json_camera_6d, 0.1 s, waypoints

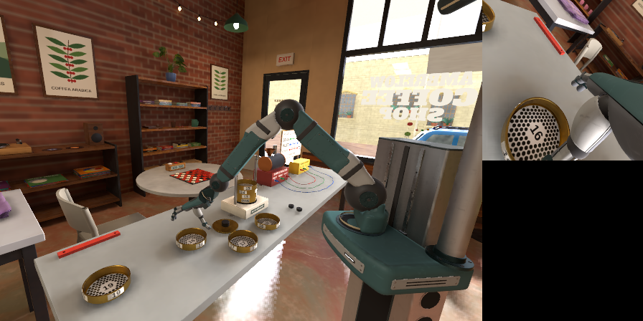R -210 272 891, -7 97 23, -94 -14 30, 96, tips 15 -37 106, 21 130 107, 4 130 108. Base. Camera 550, 4 -97 -22
{"arm": {"position": [-0.210, 0.272, 0.891], "rotation": [-0.328, 0.190, -0.925, -0.942, -0.143, 0.304], "gripper": 0.096, "thumb": [0.015, -0.037, 0.106], "index": [0.021, 0.130, 0.107], "middle": [0.004, 0.130, 0.108]}, "base": [0.000, 0.000, 0.000]}

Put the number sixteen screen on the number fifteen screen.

{"arm": {"position": [-0.211, 0.326, 0.904], "rotation": [-0.339, 0.194, -0.920, -0.937, -0.150, 0.314], "gripper": 0.096, "thumb": [0.015, -0.037, 0.106], "index": [0.021, 0.130, 0.107], "middle": [0.004, 0.131, 0.108]}, "base": [0.000, 0.000, 0.000]}
